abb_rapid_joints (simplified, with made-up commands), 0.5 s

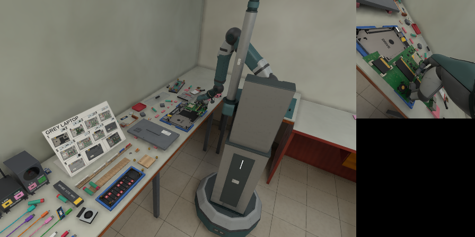R joints -74 46 135 -39 -18, 174 405 903, 19 0 -98, 3 100 0, 17, tips 17 24 108, 18 66 108, 6 45 62. Torso joints 771. Base. Camera -1135 65 1737, 75 30 -58, 41 -91 5
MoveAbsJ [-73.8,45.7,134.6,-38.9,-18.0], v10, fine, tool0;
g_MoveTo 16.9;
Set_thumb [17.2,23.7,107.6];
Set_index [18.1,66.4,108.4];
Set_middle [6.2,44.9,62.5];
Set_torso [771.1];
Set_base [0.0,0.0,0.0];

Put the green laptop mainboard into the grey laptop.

MoveAbsJ [-74.6,56.7,121.7,-38.9,-14.7], v150, fine, tool0;
g_MoveTo 1.5;
Set_thumb [16.2,35.7,102.6];
Set_index [20.5,50.6,100.3];
Set_middle [6.2,44.7,62.7];
